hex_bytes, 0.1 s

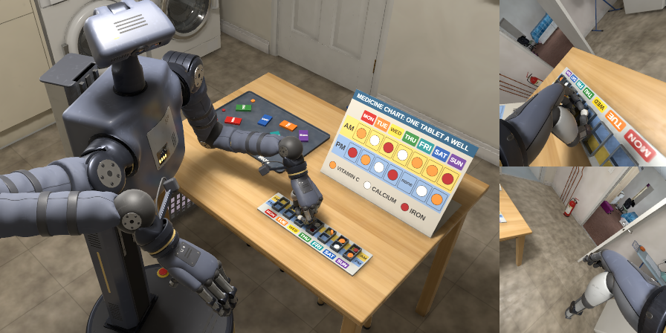R -90 846 594, 0 100 0, 95 0 -33, 96, tips 15 -12 123, 21 106 124, 4 106 125, -13 107 122, -28 104 102. L 155 1209 1109, 0 100 0, -49 0 87, 3, tips 17 -33 106, 19 -59 108, 7 -44 66, -10 -42 59, -21 -40 54. Base. Camera 1236, 0 67 74, 100 0 0

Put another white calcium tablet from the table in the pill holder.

8008008008008008000008008008008008008008008008008008008008008008008027FF825800800800FF68008008007FA7F27F8800800800800800800800800800800800800
